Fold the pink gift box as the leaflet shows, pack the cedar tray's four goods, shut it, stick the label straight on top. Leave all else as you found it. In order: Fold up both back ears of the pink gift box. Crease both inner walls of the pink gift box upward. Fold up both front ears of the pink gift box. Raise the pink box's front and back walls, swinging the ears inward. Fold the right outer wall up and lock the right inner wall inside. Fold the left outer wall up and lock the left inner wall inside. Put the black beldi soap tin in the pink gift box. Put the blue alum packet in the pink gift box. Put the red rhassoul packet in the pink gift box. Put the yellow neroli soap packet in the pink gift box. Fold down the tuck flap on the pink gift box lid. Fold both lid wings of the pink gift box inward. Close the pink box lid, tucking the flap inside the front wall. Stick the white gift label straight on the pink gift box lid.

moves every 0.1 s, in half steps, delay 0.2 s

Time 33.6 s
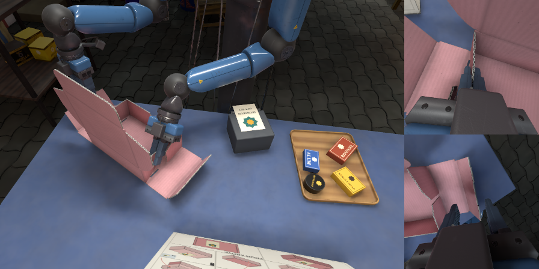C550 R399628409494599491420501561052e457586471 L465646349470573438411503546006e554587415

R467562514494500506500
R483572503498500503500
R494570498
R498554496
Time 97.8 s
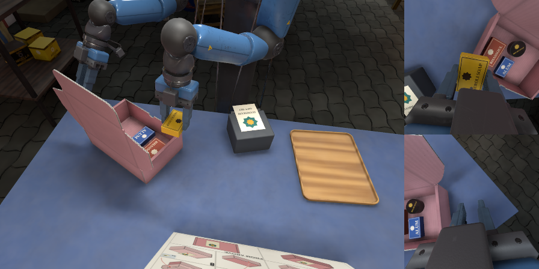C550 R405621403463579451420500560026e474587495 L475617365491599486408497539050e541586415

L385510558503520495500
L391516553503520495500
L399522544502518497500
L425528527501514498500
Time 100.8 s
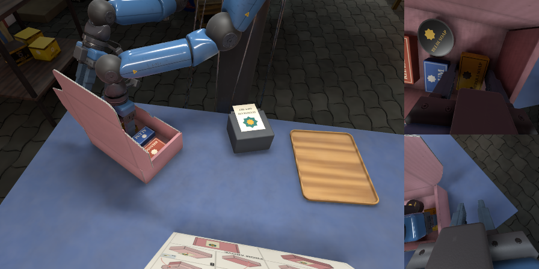C550 R402621404461579453423500564027e472587493 L435646382494599492419500559059e515577411

R444474487497546472500 L520412484495500504500
R457466474494542465500 L543430468487500508500
R470458466491534458500 L566460450482500512500
R479456462486528455500 L584484438477500516473
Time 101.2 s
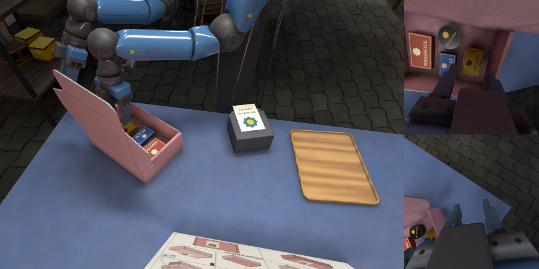C550 R390616402463586465449512585044e460587479 L438627380491599489419499559059e520580412

R483454460483524453500 L591496431475500517500
R487454458479518452500 L590496432475500517500
R488456456474514452500 L588496436475498517500
R489456455473510451500 L581500439476498518500
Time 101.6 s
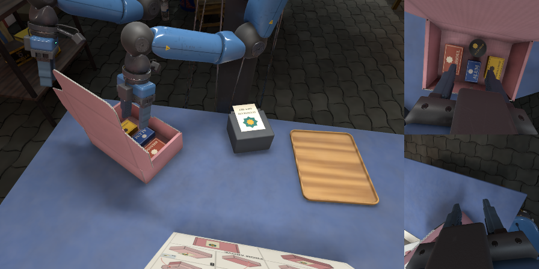C550 R385607393487591461477535591044e445581466 L457623366479594473420499559059e541586418

R491456456471504452500 L560512456482500512500
R495458456471502452500 L535522475488500507500
R499458458470500451500 L515518488
R499458461470496451500
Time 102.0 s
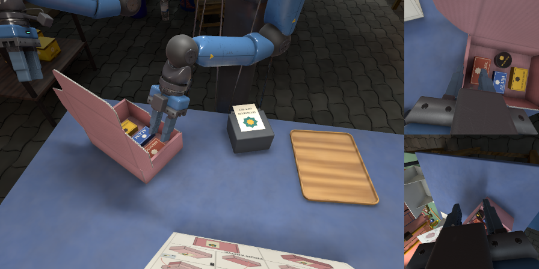C550 R383597383517581443500557582044e432575462 L472625355469586459419499559032e555588425

R501462465473496451500
R509462468476496449500
R518464473484496448500
R522468481492498447500
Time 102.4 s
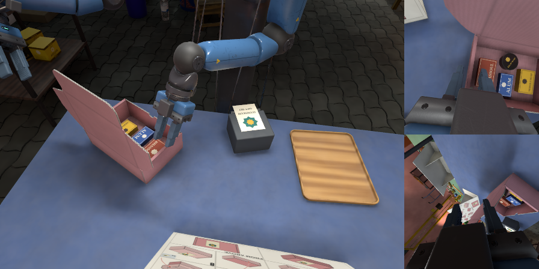C550 R383588374545555430524569569044e422568459 L473626354469585458419500559032e556588425

R530478494508500448500
R538486504522502452500
R543494511534502460500
R544500517542500465500
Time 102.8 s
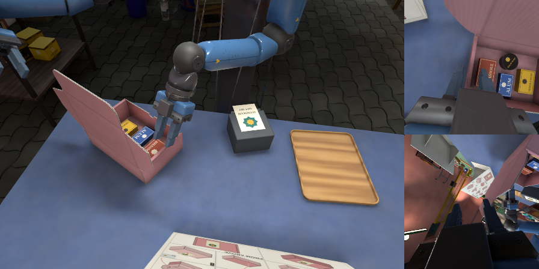C550 R389582371563533430549554569044e419566456 L473626354469585458419500559032e556588425

R548504518545500468500
R552504513543500471500
R548502500530500479500
R542502491518500488500
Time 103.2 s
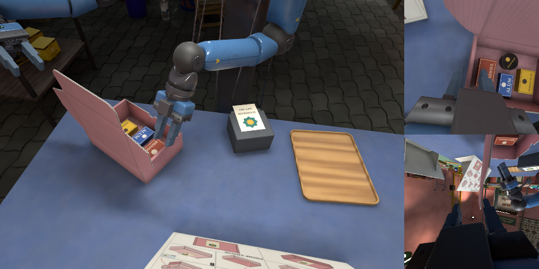C550 R399583375572536440559515579044e423568456 L473626354469585458419500559032e556588425

R523502494509498494500
R507498497
R500498500500500500500
hold
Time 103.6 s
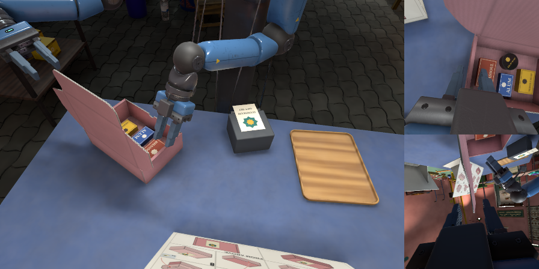C550 R407583374575538446559500581044e425569455 L473626354469585458419500559032e556587425

L500500500
R508498496 L499508497
R518498488 L498518496
R530500477 L496532492
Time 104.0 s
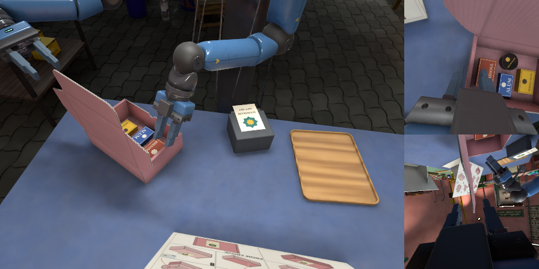C550 R407583374575537445559500581044e426569455 L473627354469585458419500559032e556588425

R541500470 L493546488
R546500466 L492552487
R545500468500500500460 L491550489500500500468
R533500476500500500460 L494538491
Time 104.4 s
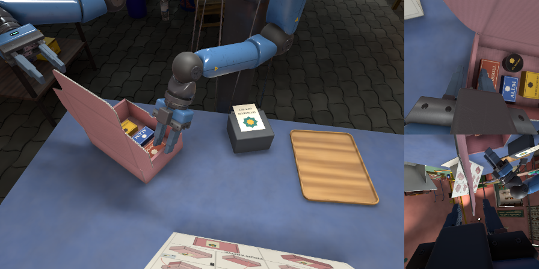C550 R414583368575538445559500581044e430571453 L472635352469585458419500559032e554587424

R520500484500500500460 L496522495
R512498493500500500462 L498510499
R503498499
hold
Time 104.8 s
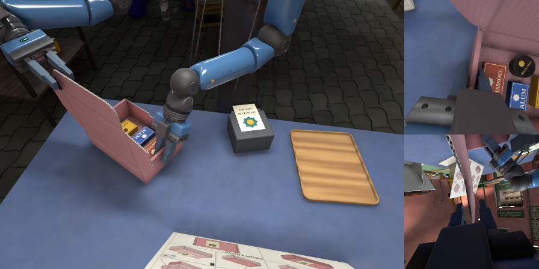C550 R421583363575538446559500581016e433571452 L470642350469585458419500559014e553587423

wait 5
R498498503
hold
hold
hold
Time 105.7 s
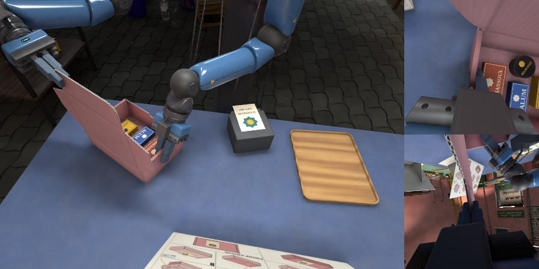C550 R421583364575538445559499581007e433571452 L470642350469585458419500559013e553587423

R501500503493498503500 L502506501
R503500507486498510500 L502510501
R508502513475500517500 L502512501
R511504517465500525500
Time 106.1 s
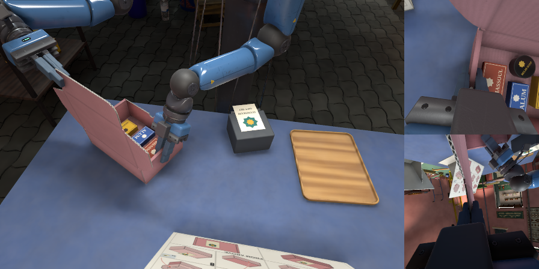C550 R421583364574538444559506581007e434572453 L470642350469585458419500559013e552587422

R511506519456500531500
R513510520450498536500
R515514522446498539500
R513516520445498540500
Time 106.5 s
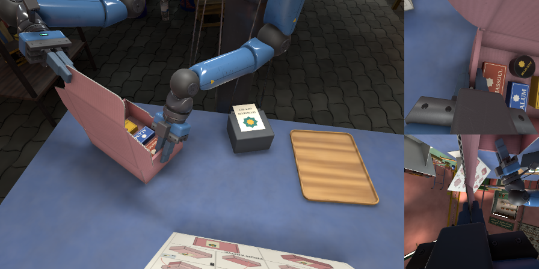C550 R425584369565534432553543573007e442580463 L470642350469585458419500559013e552587422

R511520519445498540500
R511522517445498540500
R509524515446498539500
R507524514447498540500
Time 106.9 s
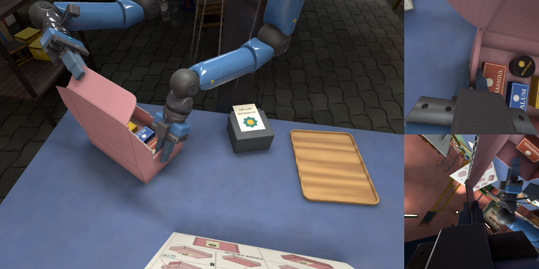C550 R428587373557521420534582546007e453585474 L470642350469585458419500559013e552587422

R505526511447500540500
R504526508447500540500
R501528506446500541500
R501528503446500541500
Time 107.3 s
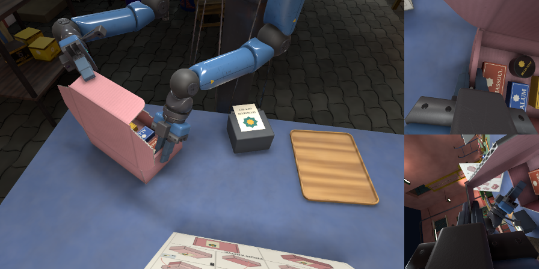C550 R430592376553503415506600508007e458586479 L470642350469585458419500559013e552587422

R499526502447500540500
R498524499450500539500
R495522497453500538500
R495520497455500535500
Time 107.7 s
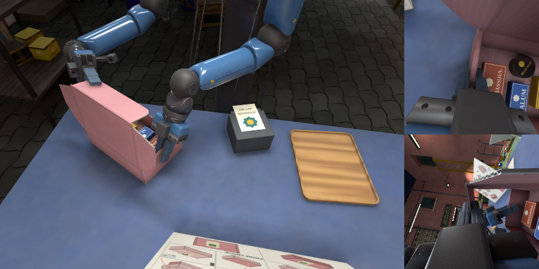C550 R430598377555484418477592467007e455586476 L470642350469585458419500559013e553587423

R496516495461500530500
R494512494469500525500
R495510497479500517500
R497506498488500511500
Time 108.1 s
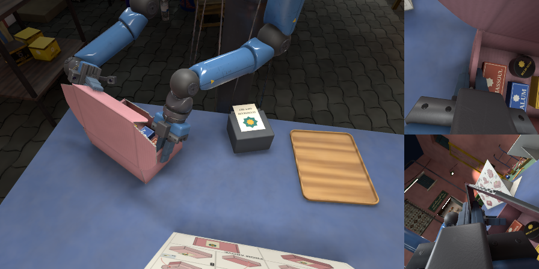C550 R430602376559473424458570442007e447583469 L470642350468585458419500559013e553587423

R498502499498500503500
R498498499508500496500
R497494498519500486500
R497490498528498480500
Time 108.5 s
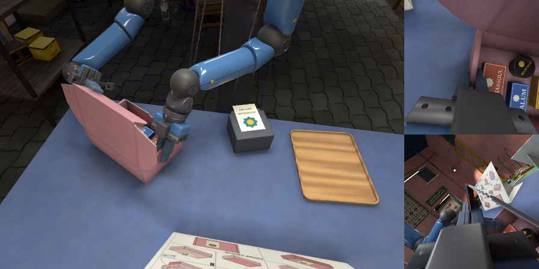C550 R429602376560472425457568441007e446582468 L470642350468585458419500559013e553587423

R495486497536500474500
R494482494541500470500
R494480494543500468500
R493480493543500468500
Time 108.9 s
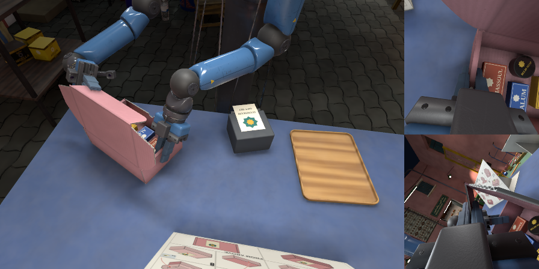C550 R429599375555482419472588462007e452585474 L470642350468585458419500559013e552587422

R492480490543500468500
R492480490543500468500
R493482493538500472500
R493486493530500477534 L503512499500498500519
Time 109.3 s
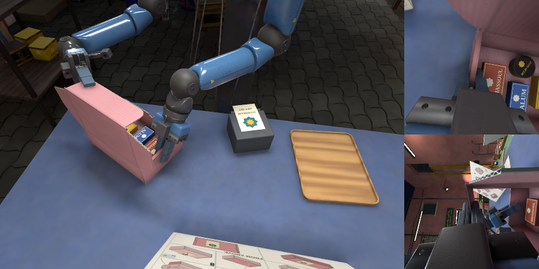C550 R428594373553498415496600495007e455586476 L470642350468585458419500559013e553587423

R494490494520500484500
R496494495511500491500
R497498498505500496500
hold
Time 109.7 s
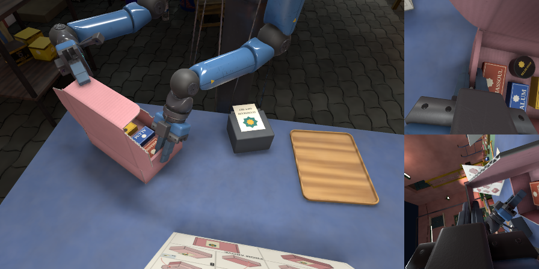C550 R427592372553506415509599512007e454585476 L470643351469585458419500559024e553587423

hold
hold
hold
hold
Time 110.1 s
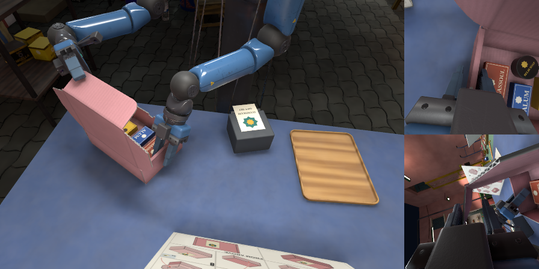C550 R426592372553506415509599513041e454585476 L470644350469585457419500558032e553587423

hold
hold
hold
R503500499
